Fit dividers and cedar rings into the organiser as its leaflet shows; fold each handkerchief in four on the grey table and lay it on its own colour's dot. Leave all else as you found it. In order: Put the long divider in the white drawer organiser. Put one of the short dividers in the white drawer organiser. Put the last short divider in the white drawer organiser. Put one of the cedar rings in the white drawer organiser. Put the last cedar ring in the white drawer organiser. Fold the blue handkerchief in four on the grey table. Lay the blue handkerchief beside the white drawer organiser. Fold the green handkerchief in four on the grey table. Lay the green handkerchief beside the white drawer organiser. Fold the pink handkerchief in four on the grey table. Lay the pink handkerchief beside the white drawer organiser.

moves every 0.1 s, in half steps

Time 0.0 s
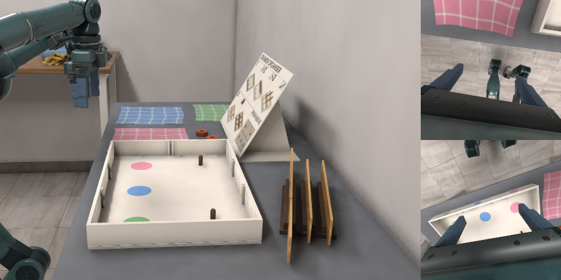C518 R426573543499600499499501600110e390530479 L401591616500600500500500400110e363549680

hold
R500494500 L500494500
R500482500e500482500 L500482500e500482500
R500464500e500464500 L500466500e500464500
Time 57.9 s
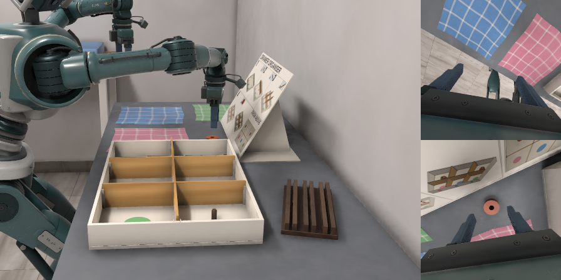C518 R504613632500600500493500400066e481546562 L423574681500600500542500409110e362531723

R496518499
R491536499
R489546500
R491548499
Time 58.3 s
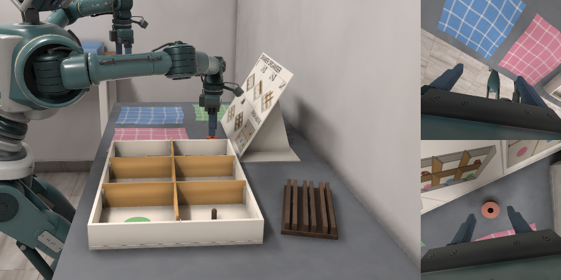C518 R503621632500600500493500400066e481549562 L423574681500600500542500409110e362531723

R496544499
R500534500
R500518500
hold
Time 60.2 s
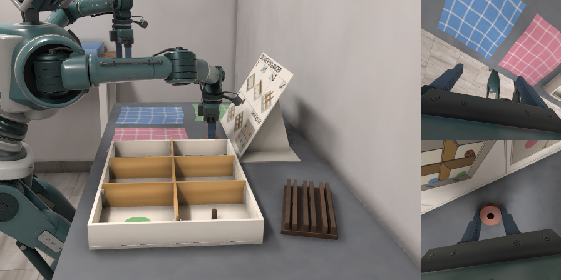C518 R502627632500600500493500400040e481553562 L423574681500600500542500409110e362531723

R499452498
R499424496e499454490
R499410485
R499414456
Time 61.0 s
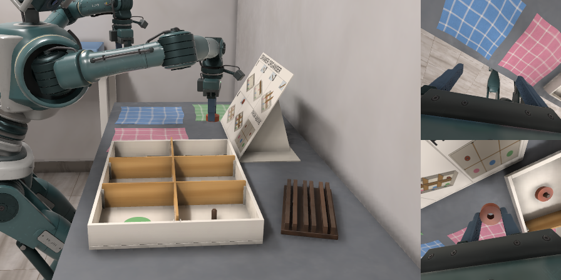C518 R502603609500600500493500400040e481539537 L423574681500600499542499409110e362532723

R499504371
R501504368
R499504369e456508386
R499504371
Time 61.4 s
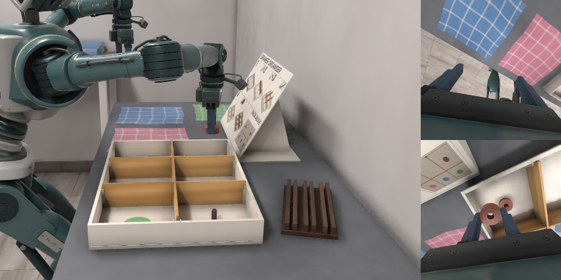C518 R502604581500600500493500400040e474541511 L423574681500600499542499409110e362531723

R499502371
R499502371
R499504371
R499504371
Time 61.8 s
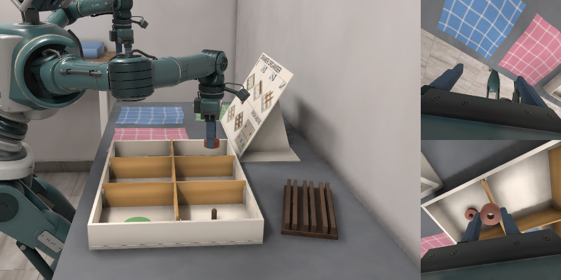C518 R502604552500600500493500400040e459547490 L423574681500600499542499409110e362531723

R499502371
R499502371
R499502371
R500502373
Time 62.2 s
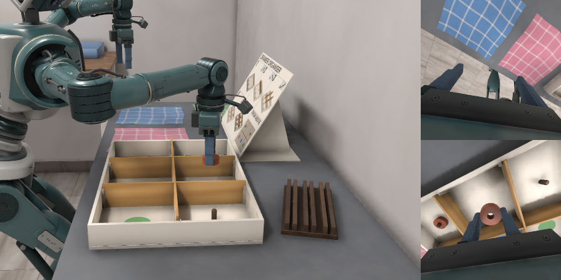C518 R501604524500600500493500400040e443555477 L423574681500600499542499409110e362531723

R498504374
R498504380e447528481
R499502394
R499502424
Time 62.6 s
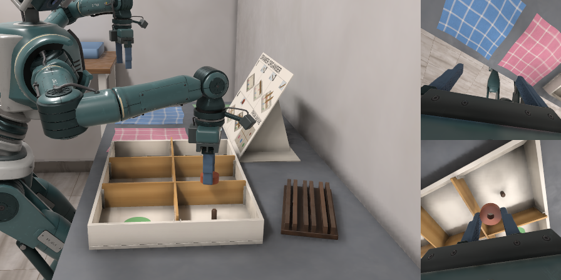C518 R501605498500600501493501400040e431560472 L423574681500600500542499409110e362531723

R499502449
R501500474
hold
hold
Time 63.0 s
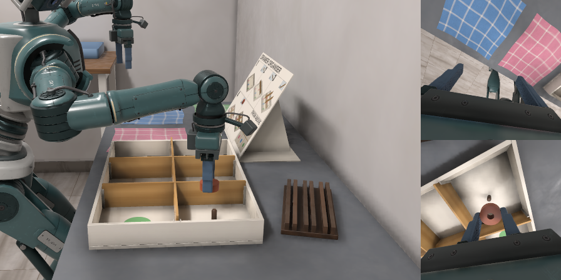C518 R501605491500600500493500400040e429561472 L423574681500600500542500409110e362531723

hold
R507518502
R515538501
R515544501
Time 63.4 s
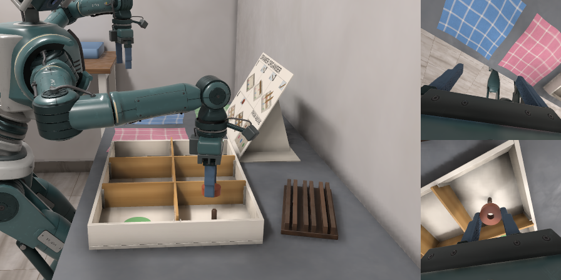C518 R503609491499600500493500400040e431560472 L423574681500600500542500409110e362531723

R511540500
R506536500
R503534501
R500532500
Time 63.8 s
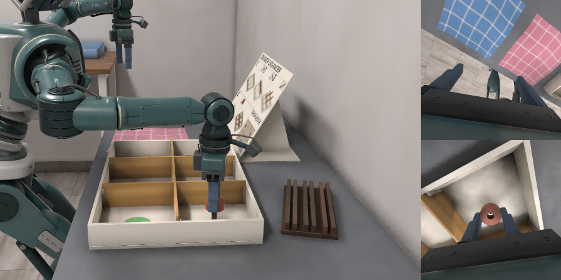C518 R504618491499600500493500400040e432560472 L423574681500600500542500409110e362531723

R500532500
R500532500
R500528500
R500518500
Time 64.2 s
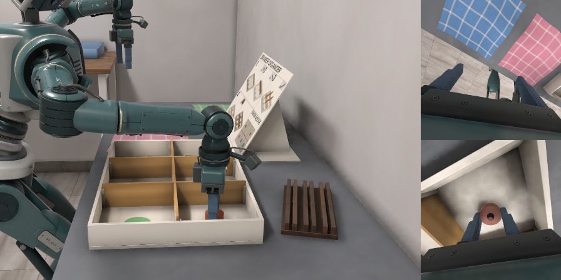C518 R504625491499600500493500400040e432559472 L423574681500600500542500409110e362531723

hold
hold
R500500500499500498518
R500498500
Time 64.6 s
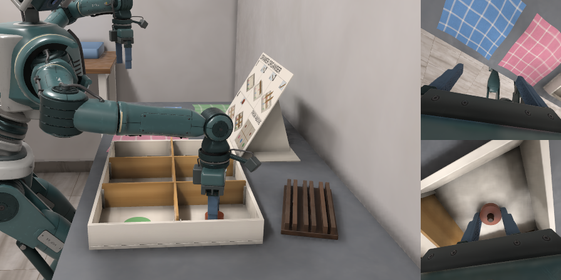C518 R504625491500600500493500400044e432559472 L423574681500600500542500409110e362531723

R500496500500500500500
hold
hold
hold
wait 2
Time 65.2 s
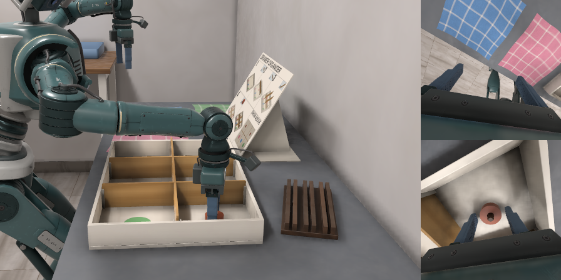C518 R504625491500600500493500400058e432559472 L423574681500600500542500409110e362531723

R500478500500500500485e498510501 L501508496498488501460
R500452500 L500516494498474501460
R499424503 L499526490496460501460
R495410510500498500500 L500534487494448502460
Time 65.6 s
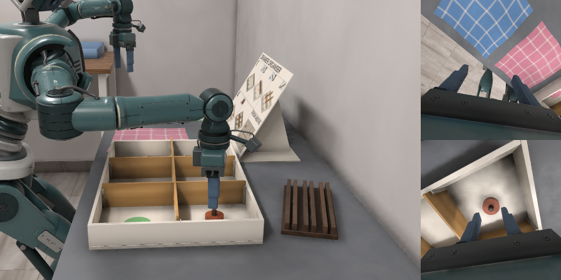C518 R504612491500600500493500400043e431560472 L423578679500600497562498422086e362532723

R480424541502482499500 L501538485494444502460
R467448575502466499500 L500538483496442501462e503504501
R457474600502454499500 L500538483494442502500e500500500
R449492613504448499500 L503536484494440502500
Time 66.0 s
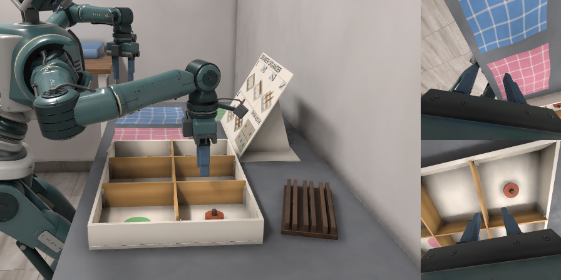C518 R496602509501600501520501402043e431560472 L423587675500600493590497456050e363533723

R446500618504446499500 L501538485494440502500
R445502621504446499500 L501538485494440502500
R446502623506446498500 L501538485494442502500
R446502623506446498500 L503536484494442502500
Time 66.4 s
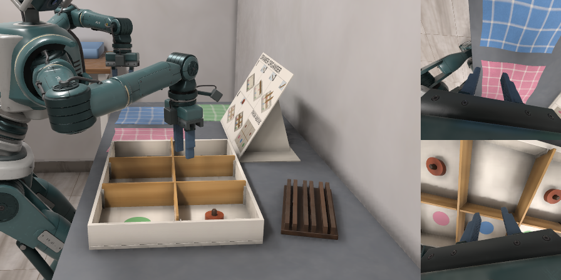C518 R484602535502600505558503418043e435558474 L424595672502599489600498500043e363536724

R447502620504446499500 L501536485496444501500e503504501
R445502621504446499500 L502534487496448501500e503502501
R444500624506446498500e580456553 L503524490496458499500e499506503
R444500624506446500500e585448568 L500516494496472501500e501504502
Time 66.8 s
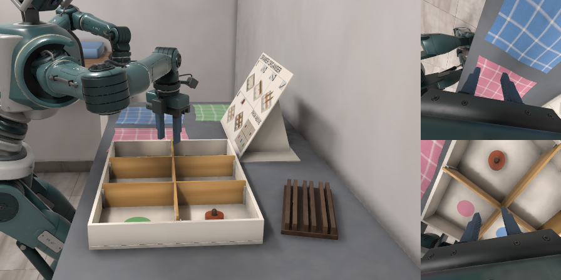C518 R472602561501600508586503448043e451550482 L424602669505599487594500535043e364537724

R446500623506446498500e589448583 L499508496498486501500
R444502624506446498500e587452603
R443502622504448499500e582456620 L500500500
R443502622504446499500e573464629
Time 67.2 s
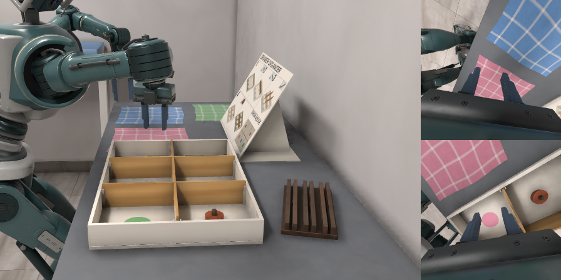C518 R460602587499600510599502487043e470539504 L424602669505599487592500538043e364537724

R444500624506446500500e558470636
R445500621506448500500e543478640
R447500614506450498500
R453502601504456499500
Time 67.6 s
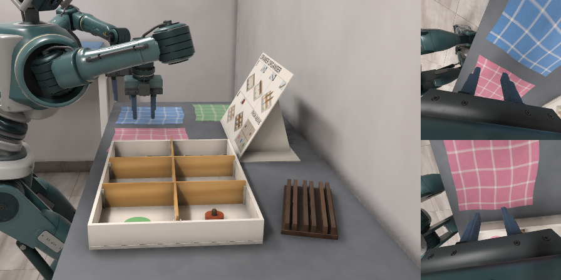C518 R448602612496599512597501525043e480534534 L424602669505599487592500538043e364537724

R464502578504466501500
R476500553504478501500
R490500525502490499500
R496500508
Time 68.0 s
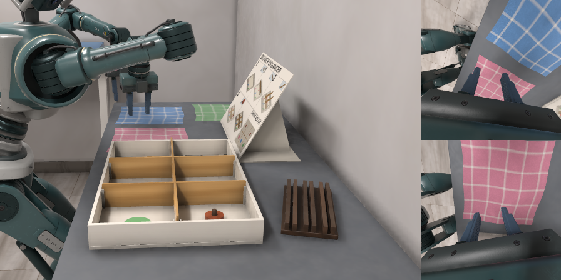C518 R444602621495599512592500539043e481535548 L424602669505599487592500538043e364537724

hold
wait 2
B500503498
B499507496
B499511495
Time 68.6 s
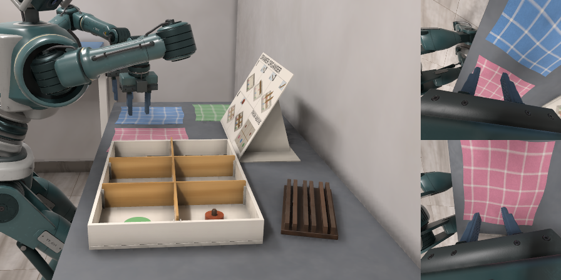C518 R444602622495599513593500538043e480535549 L424602670505599487593500538043e364537725

B499514493
B499517491
B499520490
B499522489
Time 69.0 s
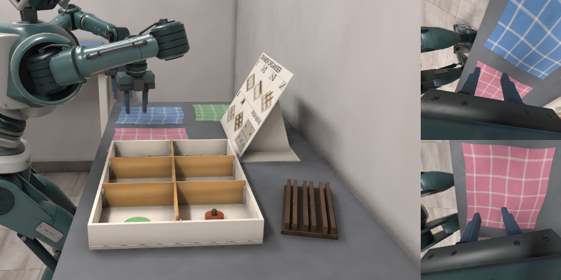C518 R441602626495599513594500535043e475535553 L422602675505599487594500535043e364537732

B499525487
B499528485
B499530484
B498532483
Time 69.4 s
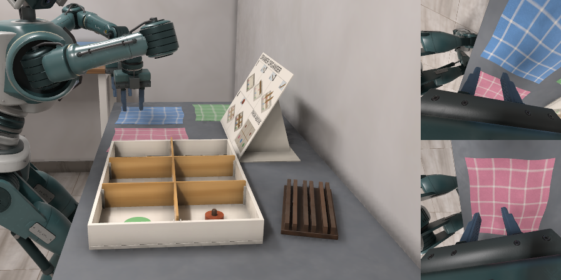C518 R437602634496599513595500531043e468535559 L420602683504599487595500531043e365537743

B498534482
B498536482
B498537481
B498538480
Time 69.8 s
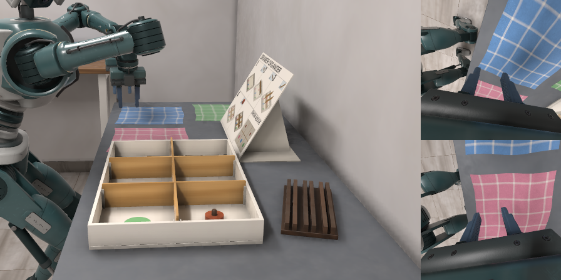C518 R432602644496599513597500526043e458535567 L418602694503599487597500526043e366537757

B499538480
B499538481
B498538481
B498538480
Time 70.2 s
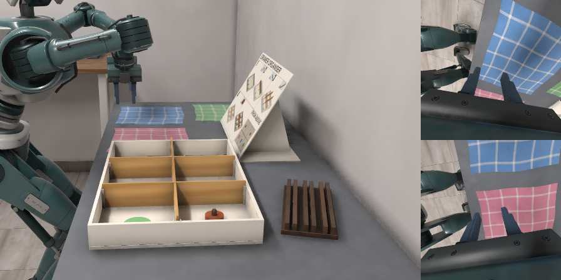C518 R427602656497599513598500520043e449535577 L417602706503599486598500520043e369537772

L500500500 B498537480
B499536481
B499535482
B498534483
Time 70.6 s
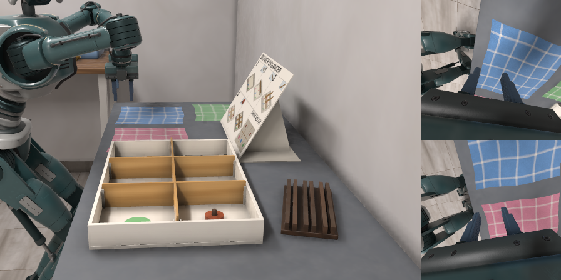C518 R424602666498599513599500514043e441535587 L416602718502599486599500514043e372537786

B498532484
B499529485
B499526486
B499524487
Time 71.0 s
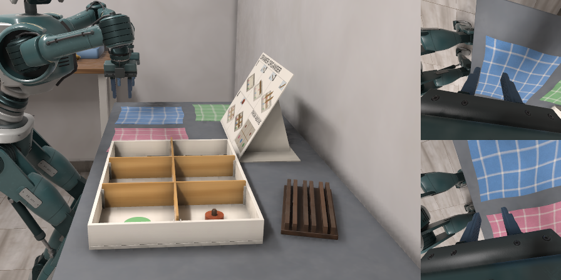C518 R421602676499599513600500509043e435535595 L416602727501599486600500509043e375537798

R500500500 B499522489
B499518490
B499515492
B499512494
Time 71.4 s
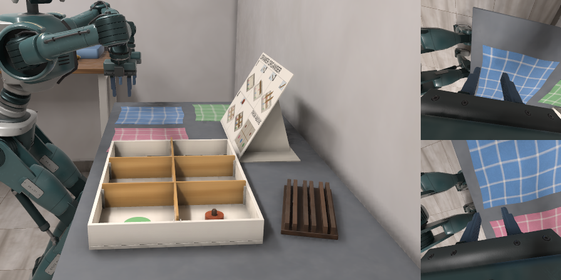C518 R420602681499599514600500506043e431535601 L416602733501599486600500506043e378537805

B499509496
B500505497
hold
hold
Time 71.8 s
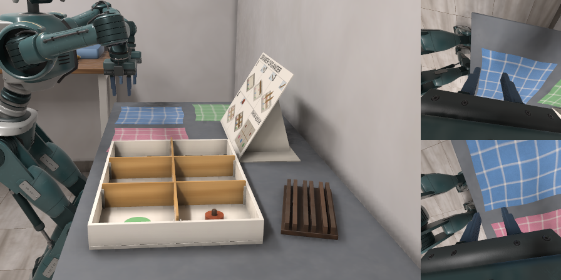C518 R419602683499599514600500505043e430535602 L416602735501599486600500505043e379537807

hold
hold
E503500
E522500
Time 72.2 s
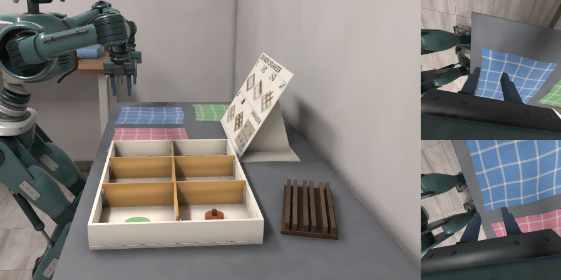C518 R419602683499599514600500505043e430535602 L416602735501599486600500505043e379537807

E552500
E585500
E608500
E615500
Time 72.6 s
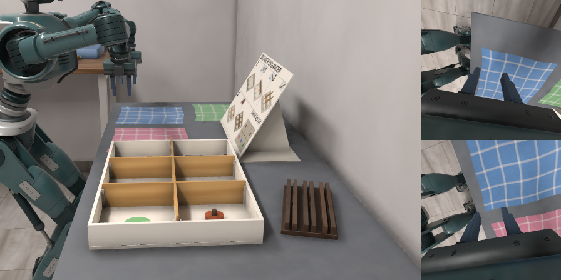C518 R419602683499599514600500505043e430535602 L416602735501599486600500505043e379537807

E602500
E571500
hold
hold
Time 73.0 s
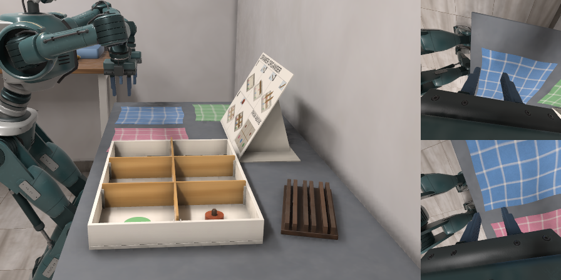C518 R419602683499599514600500505043e430535602 L416602735501599486600500505043e379537807

hold
hold
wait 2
R500502500 L500502500
R494514496 L494514502
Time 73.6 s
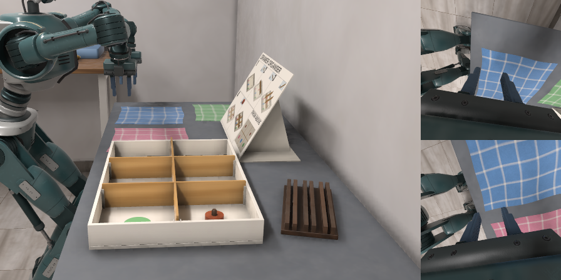C518 R419603683499599514600500505043e430535602 L416603735501599486600500505043e379537807

R490530490500500498500 L488530502500500498500
R486544484500498496500 L482544504
R482552482 L480550506500498496500
R484544486500500498500 L482542504
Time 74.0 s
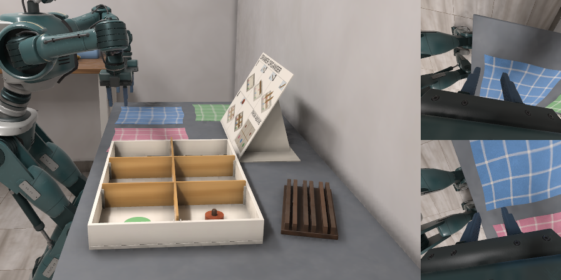C518 R416612680501599514600498506043e430539601 L412612736503599486600498506043e377541808

R490530490502500498500 L486530502
R494516494 L494516502500500498500
hold
hold
hold
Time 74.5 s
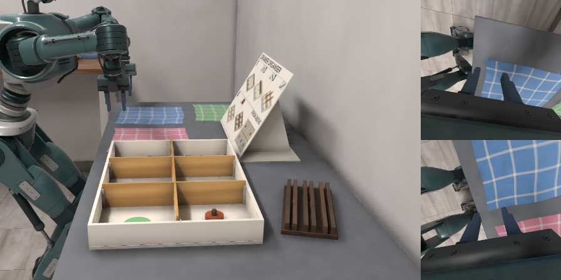C518 R415615679502599514600497506043e430541600 L411615736504599486600497506043e376543809

R500502500 L500502500
R500518502 L496518498
R500536504498498500500 L492536498
R500542506 L492542496502498502500
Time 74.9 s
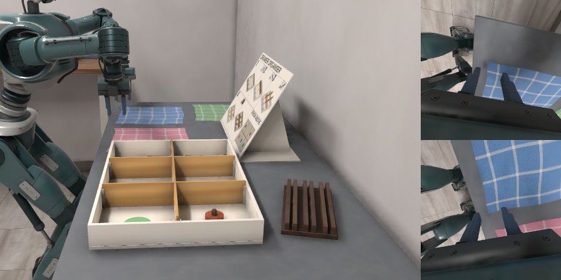C518 R415621679501599514600498507043e431543602 L410620736504599486600497507043e377545809

R500540506 L494540496
R500532504 L498532496500500500500
R500522502 L500522498
R500516502 L500514498
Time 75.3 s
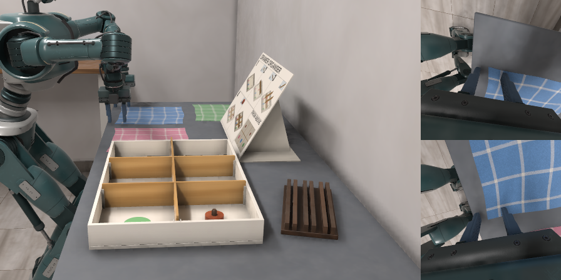C518 R414627680501599514600498507043e432548604 L410627735503599487600498507043e380548808

R500512502 L502512498
R500508502
hold
L500506498
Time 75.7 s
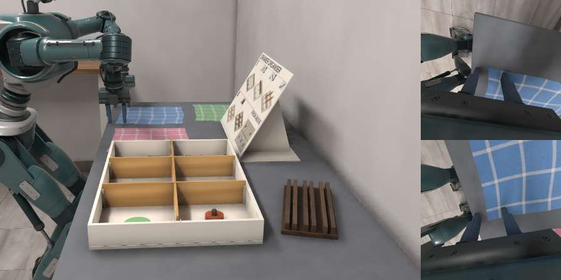C518 R414627680501599513600498507043e433549604 L410627735503599487600498507043e381548808

R500506500
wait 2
R500506500500500498460 L502504498498500500460
R500506500500500498460 L502504498498500500460
R502506500500500498460 L500504500500500498460
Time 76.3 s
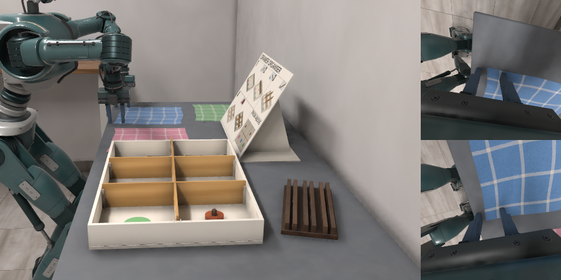C518 R413627680501599513600498508032e433549605 L410627735503599487600498507035e381548808

L500504500500500500465
hold
hold
hold
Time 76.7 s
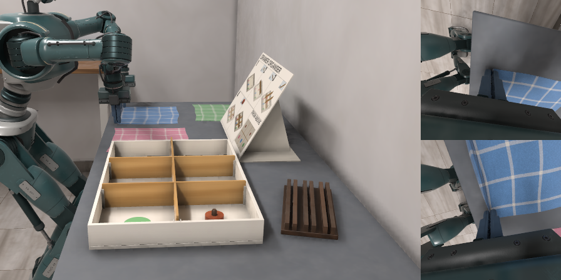C518 R414627680502599514600497507002e433549605 L410627735504599487600497507002e381548808

L498506500
hold
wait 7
R514492500500500504500 L512492502500500504500
R530476500500500508500 L528476502500500508500
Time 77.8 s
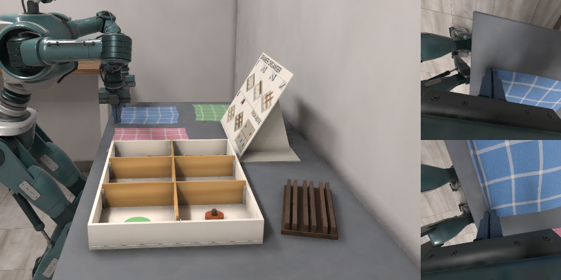C518 R415627680501599514600498507002e433548604 L411626735503599487600498507002e381548808

R546458502500500510500 L546458500500500508500
R554448502500500510500 L554448500500500510500
R556444502500500510500 L558446502500500512500
R558444502500500512500 L560446502500500512500
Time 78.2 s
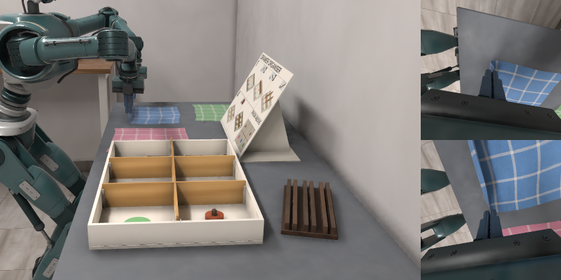C518 R427616681494599514600505507002e431544600 L422616735495599487600506507002e386543804

R562450502500500514500 L564452502500500514500
R568462502500500516500 L568462500498500516500e544480464
R572486503500500518500 L570484500498500520500
R570508502498500520500 L570506502500500520500
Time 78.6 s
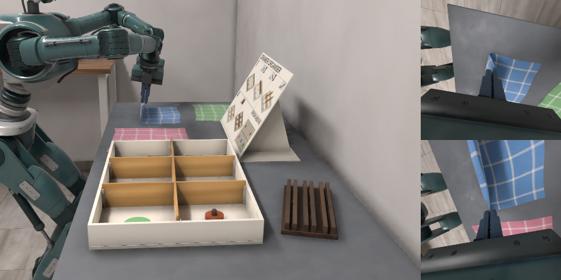C518 R441608682482597513598518507002e432545603 L437607736482597486598519506002e396539797

R564524504498500516500 L566526502500500518500
R560534504500500512500 L560534502500500514500
R556538502500500512500 L554540500500500512500
R552540500500500512500 L550540500500500510500
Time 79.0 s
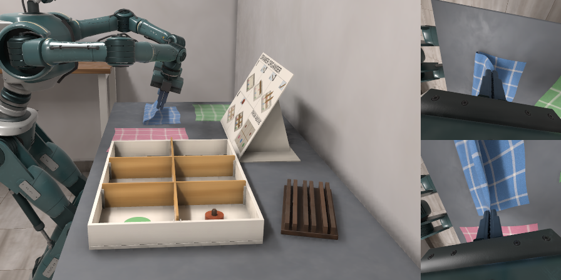C518 R455615682470594513595530507002e434552611 L450614736470594485595531506002e407545786

R542536502 L542538502502500506500
R534532502500500502500 L536532502502500504500
R528528500 L528528502
R524526500 L522524500
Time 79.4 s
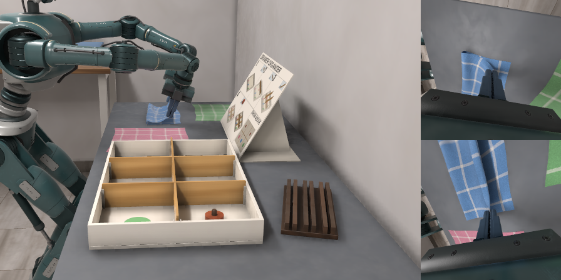C518 R463622683466593513594533508002e435557618 L459621736466593486594535506002e413551778

R512514500 L512514500
R504504500
hold
hold
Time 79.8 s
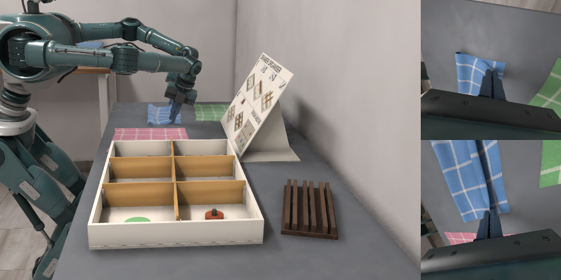C518 R465624683467593513594533508002e435559620 L460623736467593486594534506002e414552777

R500494500500500500540 L500494500500498500540
R500486500500500500540 L502486500500498500540
R502478500500500502540 L506476502500500500540
R506472496498500500538 L508468504500502500540
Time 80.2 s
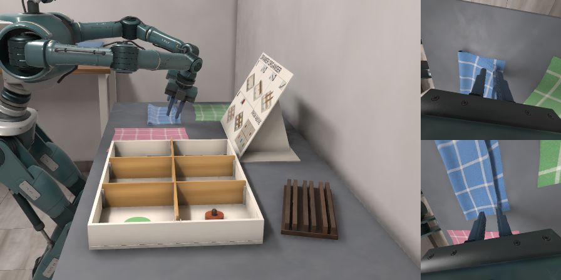C518 R465621683466593512594533508027e435557620 L461619736467593486594534507025e414551777

R510460490498504498500 L506462506498512496500
R510448482496510494500 L502462508496526492500
R502454470488526484500e492450456 L496476508496542490500e492476508
R492466462482540474500e486438438 L492490506494554488500
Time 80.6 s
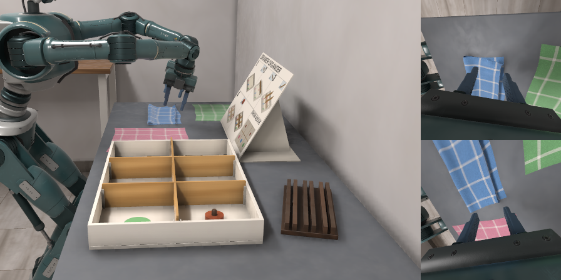C518 R466611678477597510597524492052e435550614 L461613738470595491594528483052e413546778

R484472456480544472500e482446438 L488498504492558486500
R482474452480546474500e480450448 L488500504492560484500
R482480446484550478500 L486500504492560484500
R480484440488552484500 L486500504494558484500
